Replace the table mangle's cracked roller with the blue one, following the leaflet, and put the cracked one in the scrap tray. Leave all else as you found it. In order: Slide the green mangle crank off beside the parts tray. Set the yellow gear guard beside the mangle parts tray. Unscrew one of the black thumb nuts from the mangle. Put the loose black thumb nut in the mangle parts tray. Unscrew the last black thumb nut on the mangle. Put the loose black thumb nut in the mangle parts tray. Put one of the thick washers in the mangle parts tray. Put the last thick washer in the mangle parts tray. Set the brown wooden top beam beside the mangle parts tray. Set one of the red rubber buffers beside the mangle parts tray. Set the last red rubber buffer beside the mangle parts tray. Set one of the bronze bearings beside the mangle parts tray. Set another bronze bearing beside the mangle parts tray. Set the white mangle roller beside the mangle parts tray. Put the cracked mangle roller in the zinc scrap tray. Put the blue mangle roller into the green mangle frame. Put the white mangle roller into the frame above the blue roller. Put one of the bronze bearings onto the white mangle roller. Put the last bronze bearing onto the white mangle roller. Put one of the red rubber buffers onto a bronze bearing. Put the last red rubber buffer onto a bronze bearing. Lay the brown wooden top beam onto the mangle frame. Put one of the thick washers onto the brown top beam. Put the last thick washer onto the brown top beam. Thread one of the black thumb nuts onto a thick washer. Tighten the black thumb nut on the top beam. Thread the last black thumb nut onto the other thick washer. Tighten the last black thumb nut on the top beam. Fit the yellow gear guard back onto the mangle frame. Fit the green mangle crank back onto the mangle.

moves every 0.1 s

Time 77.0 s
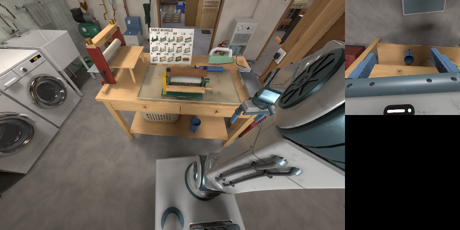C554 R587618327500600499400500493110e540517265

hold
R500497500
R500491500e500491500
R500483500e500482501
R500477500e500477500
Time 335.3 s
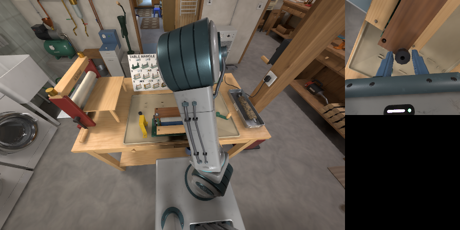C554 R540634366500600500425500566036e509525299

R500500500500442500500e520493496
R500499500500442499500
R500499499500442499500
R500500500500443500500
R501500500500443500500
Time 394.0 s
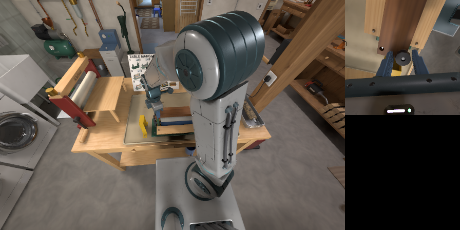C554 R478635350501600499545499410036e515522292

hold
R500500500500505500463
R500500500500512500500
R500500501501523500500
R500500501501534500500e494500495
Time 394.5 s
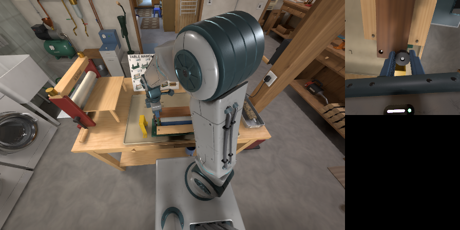C554 R478635350501600499522499403026e515522292

R500500501501546500500
R500500501501554500500
R500500501500557500500
R500500501500558500500
R500500501500558500500
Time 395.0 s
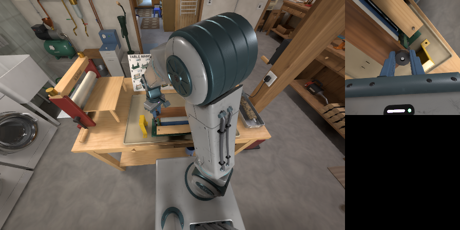C554 R478636350500600499432500427026e512522290

R500500501500558500500
R500500501500558500500
R500500501500559500500e490502494
R500500501500559500500
R500501501500558499500
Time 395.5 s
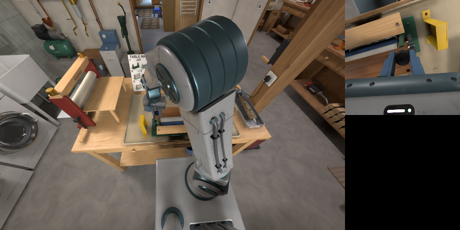C554 R478635350500600500403500522026e509522287

R500501501500558499500
R500501501500558500500
R500501501500558500500
R501501501500555500500
R501501501499535500500e490503496
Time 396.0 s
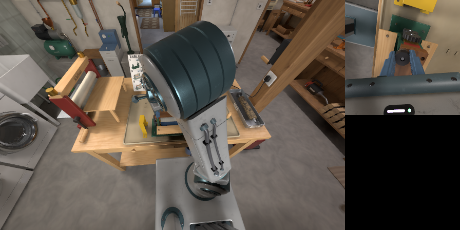C554 R478635350500600500465500594026e505523285

R501501501499514500500
hold
hold
R501501501500518500505
R501501501499535500500
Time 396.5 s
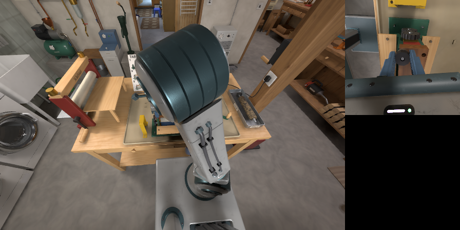C554 R478635350500600500486500599027e503524284

R500501501499540500500
R500501501500536500500
R500501501500532500500
R500501501500526500500
R500501501500516500505
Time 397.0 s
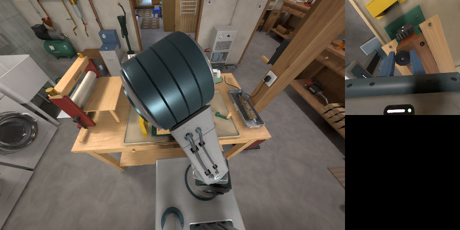C554 R478635350500600500536500593028e499525282

R501501501500507500500
hold
hold
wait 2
R501501501500501500514
R501501501500501500511
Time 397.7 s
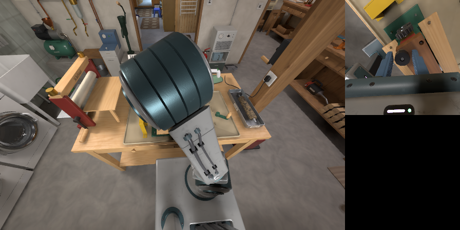C554 R478636350500600500542500591040e499525282

hold
R500500499
R499496499500494499500
R498489500500483500500
R495486500500471500500
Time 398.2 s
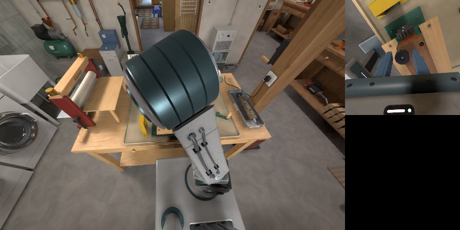C554 R477633350500600500527500596039e500524281

R492488500500461500500
R489491500501455500500
R486493501501452500500
R486494500500452500500e501500503
R486494501500452500500e499500503
